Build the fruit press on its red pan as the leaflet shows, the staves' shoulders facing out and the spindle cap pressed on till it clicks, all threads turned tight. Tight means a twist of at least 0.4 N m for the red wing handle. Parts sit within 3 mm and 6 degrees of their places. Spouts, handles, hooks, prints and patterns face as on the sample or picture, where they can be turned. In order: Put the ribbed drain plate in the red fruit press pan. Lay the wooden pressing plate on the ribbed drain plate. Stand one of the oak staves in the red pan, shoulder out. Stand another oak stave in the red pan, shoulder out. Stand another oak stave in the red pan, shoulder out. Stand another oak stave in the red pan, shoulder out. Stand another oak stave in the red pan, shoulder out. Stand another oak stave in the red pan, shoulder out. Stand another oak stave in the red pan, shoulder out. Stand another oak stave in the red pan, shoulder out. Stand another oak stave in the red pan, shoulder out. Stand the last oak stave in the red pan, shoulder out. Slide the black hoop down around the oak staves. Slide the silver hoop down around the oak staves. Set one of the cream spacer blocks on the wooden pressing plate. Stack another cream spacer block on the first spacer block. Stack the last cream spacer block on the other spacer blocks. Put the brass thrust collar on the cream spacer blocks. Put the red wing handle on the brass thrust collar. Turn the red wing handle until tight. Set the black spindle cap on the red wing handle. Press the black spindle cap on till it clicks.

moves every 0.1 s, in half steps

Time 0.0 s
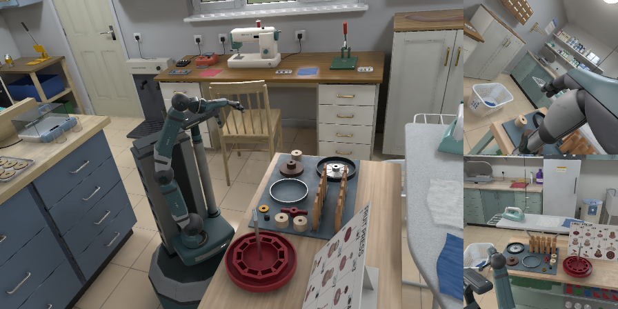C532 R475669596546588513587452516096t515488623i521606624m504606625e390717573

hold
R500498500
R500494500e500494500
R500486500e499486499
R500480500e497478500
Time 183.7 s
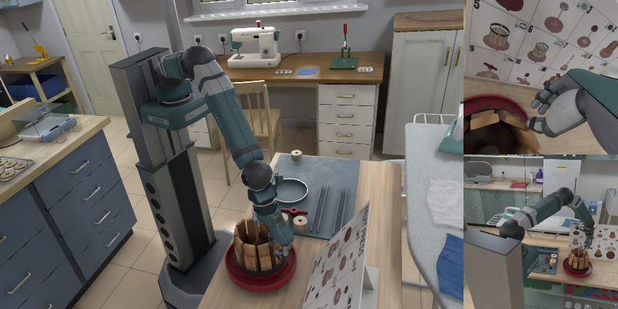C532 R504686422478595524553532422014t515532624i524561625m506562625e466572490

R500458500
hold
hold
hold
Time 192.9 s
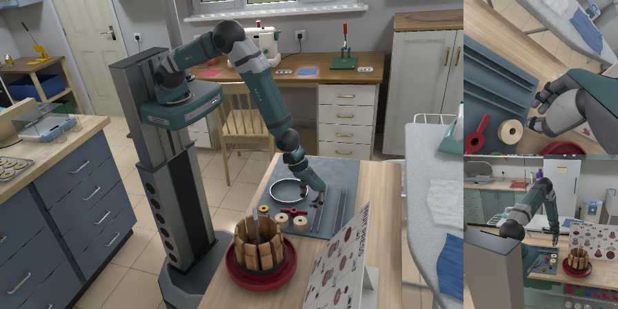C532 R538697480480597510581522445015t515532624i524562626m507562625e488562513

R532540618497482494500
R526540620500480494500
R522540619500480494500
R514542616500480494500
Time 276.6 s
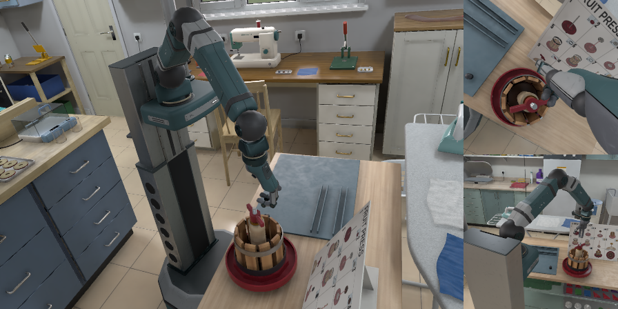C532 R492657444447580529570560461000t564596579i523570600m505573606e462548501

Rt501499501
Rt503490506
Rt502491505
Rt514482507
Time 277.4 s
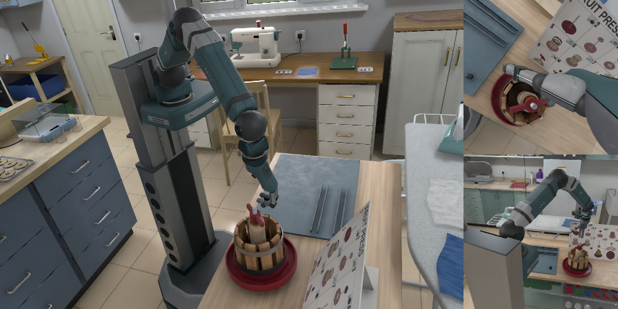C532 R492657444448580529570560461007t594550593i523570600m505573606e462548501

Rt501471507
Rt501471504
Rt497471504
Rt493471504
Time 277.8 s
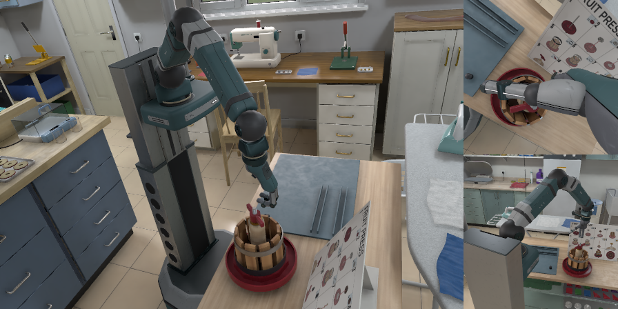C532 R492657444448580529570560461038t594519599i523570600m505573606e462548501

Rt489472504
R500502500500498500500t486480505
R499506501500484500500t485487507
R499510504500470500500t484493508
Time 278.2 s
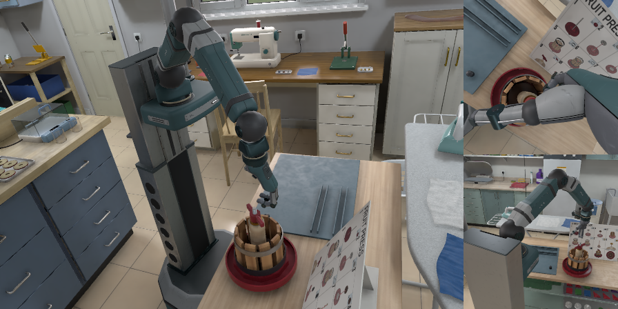C532 R492658444445580525573560467067t576490608i523570600m505573606e462548501

R499512504500462500500t483496508
R500512503500460500500t483498508
R500514503500460500500t482498507
R499514501500460500500t481499506
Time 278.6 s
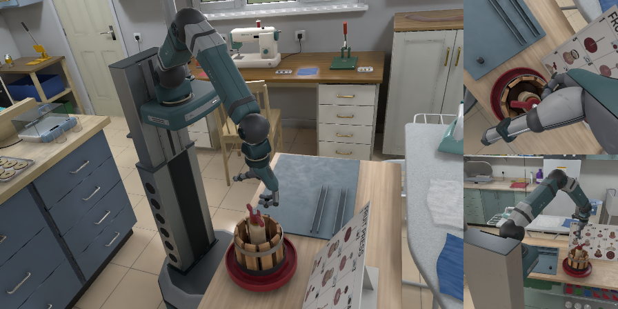C532 R491661444440580508579560489071t554486617i523570600m505573606e463549501

R499512501500462500500t482500505
R500510500500466500500t481500504
R500506500500478500500t481500503
Rt481501502
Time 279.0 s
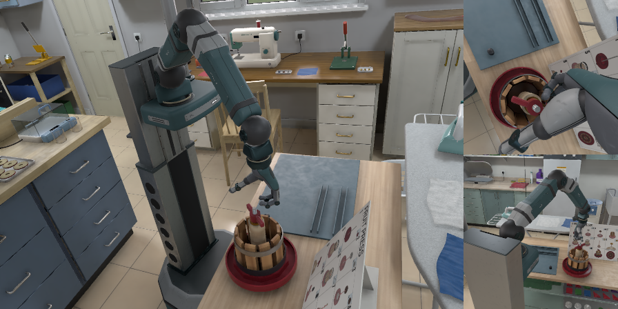C532 R491662444440580495580560506071t529486622i523570600m505573606e464550501

Rt483502501
hold
Rt498508502
Rt497517502
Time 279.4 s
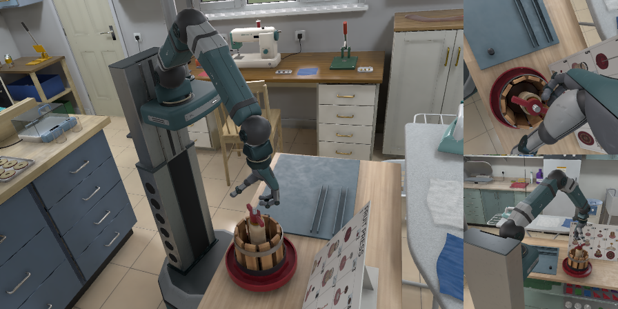C532 R491662444440580495580560506065t517492624i523570600m505573606e464549501

Rt497525502
Rt498523500
Rt500519499
hold
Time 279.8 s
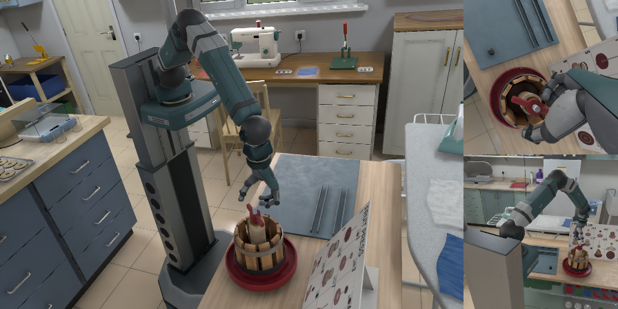C532 R491662444440580495580560506038t515519625i523570600m505573606e464549501

hold
hold
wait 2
R500518500500494500500
R500536500500488500500
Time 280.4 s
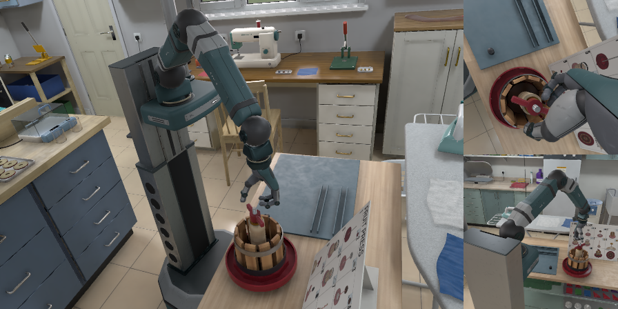C532 R491664444440580495580560507034t515522625i523570600m505573606e464550501

R500546500
R500544500
R497534500500512500500
R496520499500528500500
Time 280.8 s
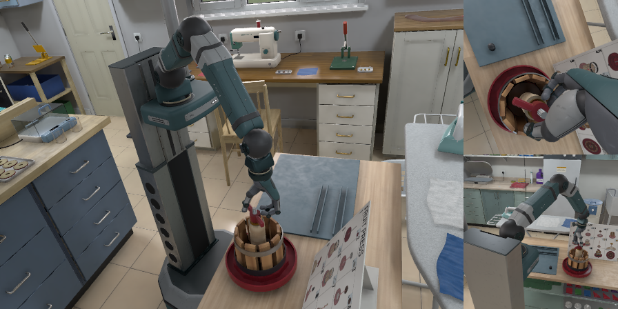C532 R491672444440580495580560507034t515522625i523570600m505573606e466555498

R496510499500540500500
R496504499500540500500
R494500500500526500500
R494500500
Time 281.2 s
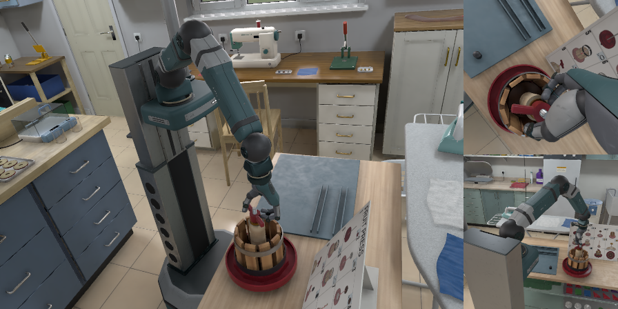C532 R491674444441580509579560488035t515522625i523570600m505574605e465556497

hold
hold
Rt500515500
Rt502526496
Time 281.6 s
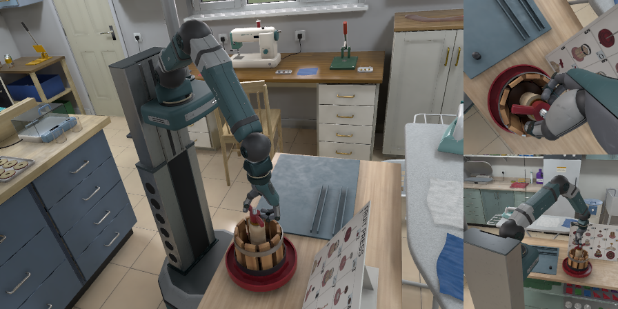C532 R491674444441580510579560487028t515529625i523570600m505575605e465556497

Rt503526495
Rt504526491
Rt504533485
Rt503533485
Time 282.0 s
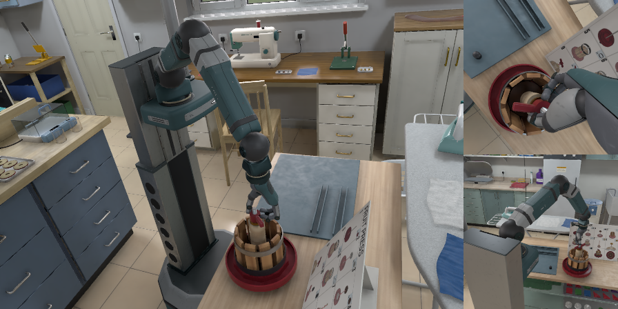C532 R490673444441580510579560487020t517539624i523570600m505578605e465556497

Rt501533484
Rt500533483
Rt499533483
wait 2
R501512499501528501500
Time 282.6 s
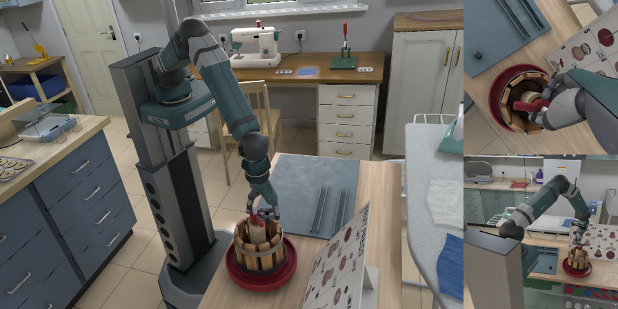C532 R490673444441580510579560487019t517541624i523571600m504579605e465556497

R501516499501552501500
R501520499501558501500
R500524497501556501500
R500524497501554501500t506532483
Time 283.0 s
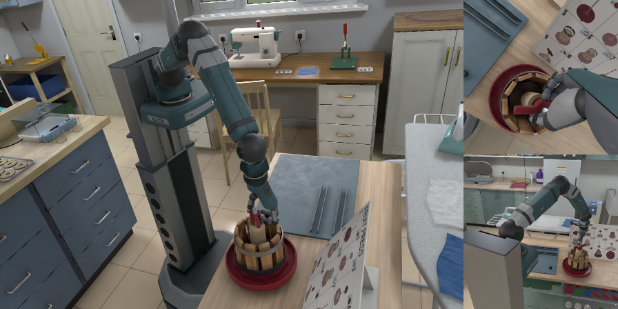C532 R491674445449580531568560458019t513540624i523570600m505579603e464557496

R499526499501550501500
R499526499503546500500t508533484
R499524499504544501500t509533484
R499524499504542501500t510533484
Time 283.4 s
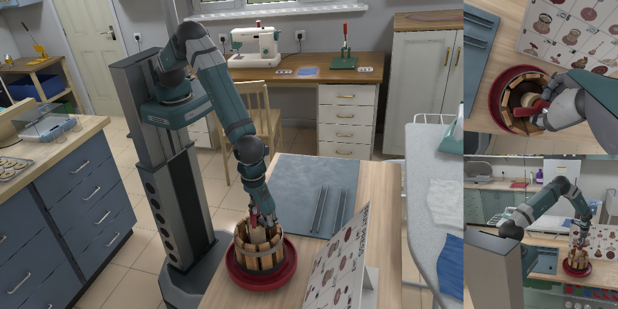C532 R492674445462581545551559438020t513539624i523570600m505578603e463557496

R497524500504540501500t511533484
R497524500503538500500
R499524501503536500500
R499522501504536501500
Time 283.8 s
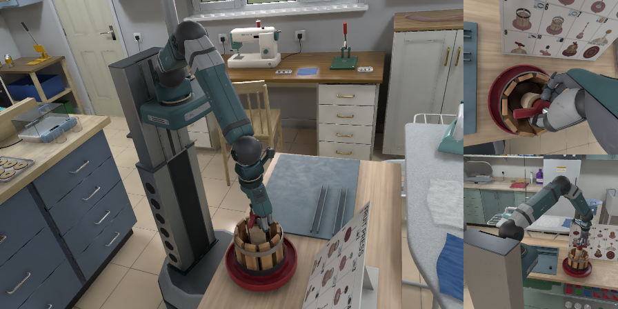C532 R493674445475581553534559426020t512539624i523570600m505578603e462557495

R497522500504536501500t513533484
R497524500504528501500t514533484
R499522501504520501500t516533484
R499522501504516501500t518533484
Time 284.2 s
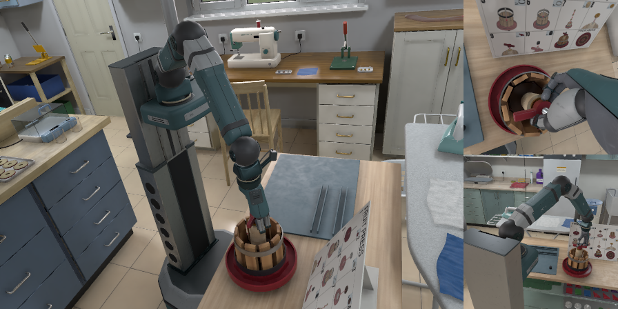C532 R493674445485581557521559422021t511538624i523570600m506578603e462556495

R499522501504516501500t519533484
R499522501504516501500
R500522503504516501500
R500522503504516501500
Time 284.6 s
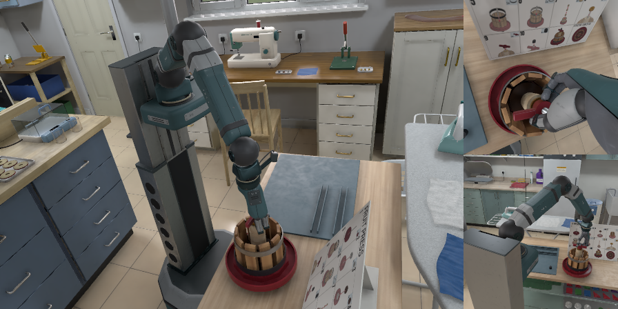C532 R494674445490581558514559421021t512538625i523570600m506578603e462556495

R501502496500500500500
hold
R503506497
hold
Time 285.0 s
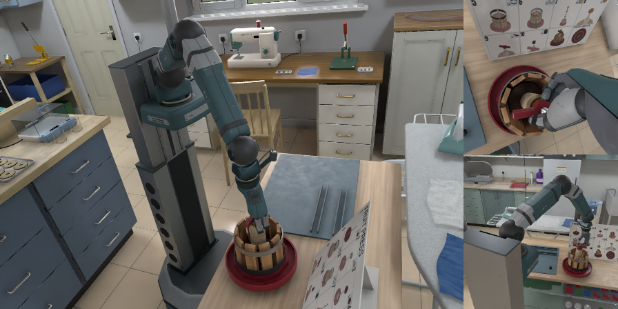C532 R493674445489581557516558420021t514538625i523570600m506578604e461555496

Rt513533484
hold
R504510496504508501500t514533484
R504514496504514501500
R503518497504518501500t516533484
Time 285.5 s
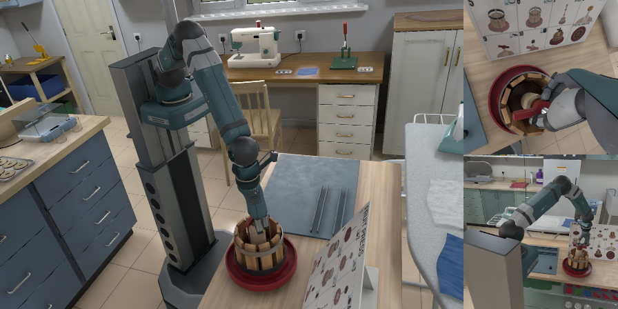C532 R494674445490581558514559421021t513538625i523570600m506578604e462556495

R504522499504520501500
R504526499504522501500
R504526499506526503500
R503526500506524503500
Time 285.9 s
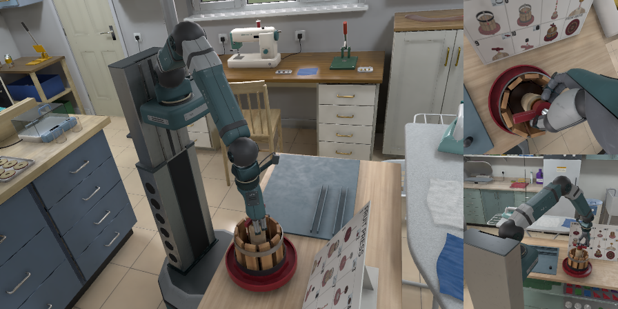C532 R494674445498580560503560420022t510536625i523570600m506577603e462557495

hold
hold
R506524503501506501500t512535484
R504524501501514501500t513535484
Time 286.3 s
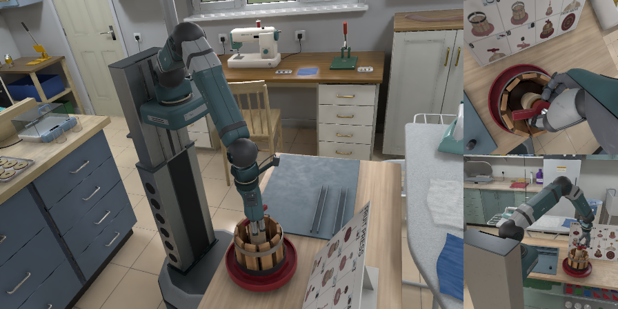C532 R494675444501580560499560420022t513536625i523570600m505576603e461557495

R504524501503524503500
R504524501504530501500t515535484
R504524501504530501500t517535484
R504524501503522503500t519535484
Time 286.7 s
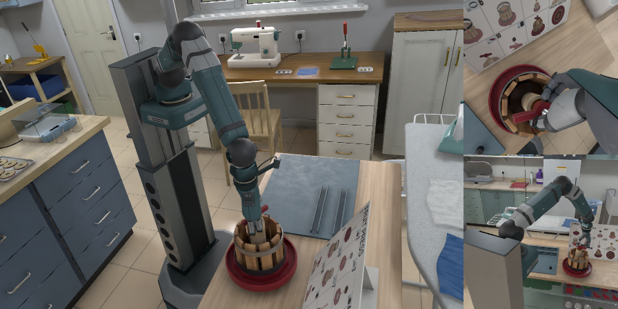C532 R495675444511580559485560421022t510536625i523570600m506577603e461556495

hold
hold
R503518503504488501500
R501512504504470501500
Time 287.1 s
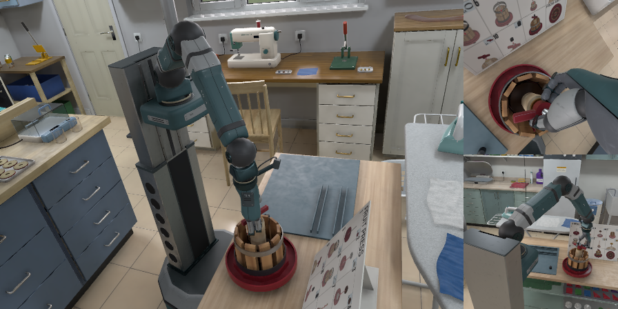C532 R494675444510580559487560421022t512536625i523570600m506577603e461556495

R501506504501466501500
R503502503501470501500
R504504501501482501500t509534484
R506504500501494501500t506533484
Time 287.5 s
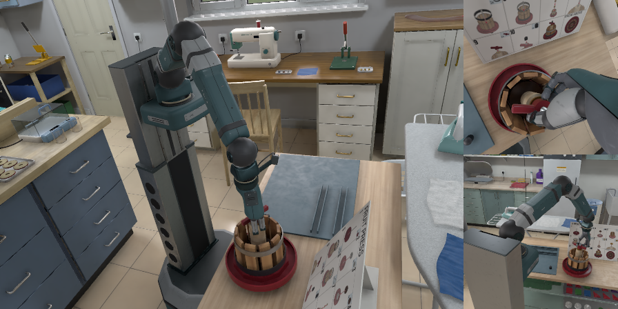C532 R493674445497580560504560420021t519539625i523572600m505578605e461556495

Rt504532484
R504506499t503532484m500494501
Rt495509497i500499500m500499500
Rt489478500i500500501
Rt491479500
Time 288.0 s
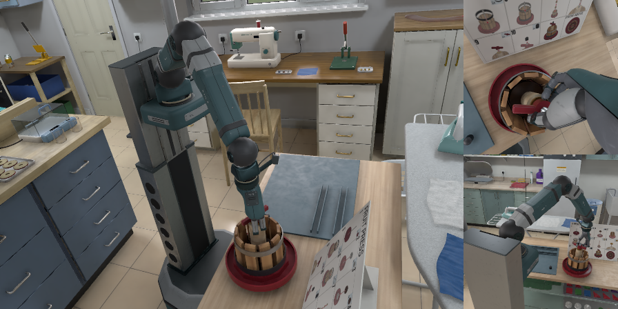C532 R494674445497580560504560420023t515537625i523572601m504578604e461556495

Rt495476500i500501500
Rt501477498i500500499
Rt505493500
Rt504502500
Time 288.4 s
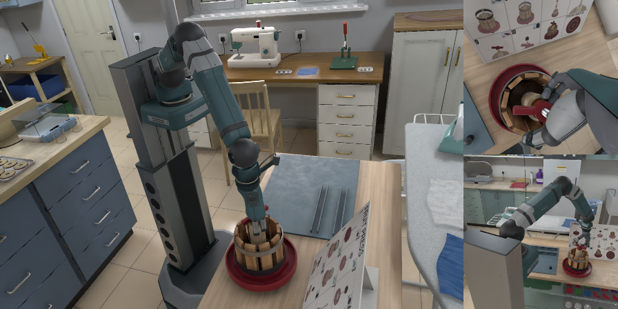C532 R494675445496579561504561421051t512509625i523572600m505578605e461557495

Rt503507501
Rt502505500
hold
hold
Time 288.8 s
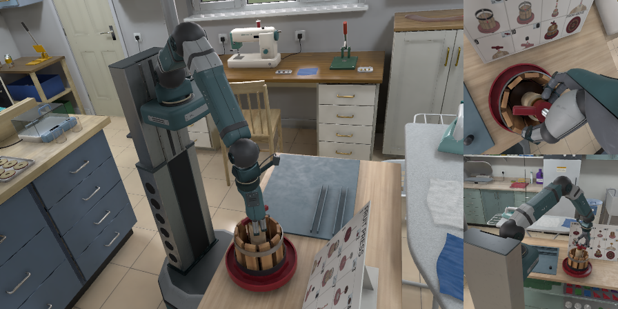C532 R494675445496579561504561421044t515516625i523572600m505578605e461557495

R500498497500478500500
R503494494500462500500
R501474496500470500500t500502500
R500452497500486500500t500503500
